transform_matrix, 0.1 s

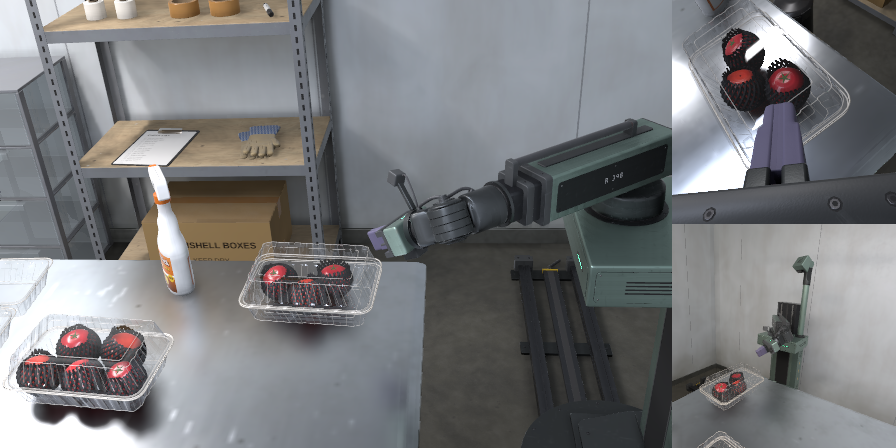R 527 162 178, 73 -48 -49, -56 -83 0, 0. Base. Camera 400 1370 913, 15 -86 -50, -99 -12 -7
matrix: 0.405 -0.555 0.726 0.527 -0.272 -0.832 -0.485 0.162 0.873 -0.001 -0.488 0.178; gripper: 0.000
base: 0.000 0.000 0.000

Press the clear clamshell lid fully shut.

matrix: 0.449 -0.514 0.731 0.546 -0.260 -0.858 -0.443 0.153 0.855 0.009 -0.519 0.172
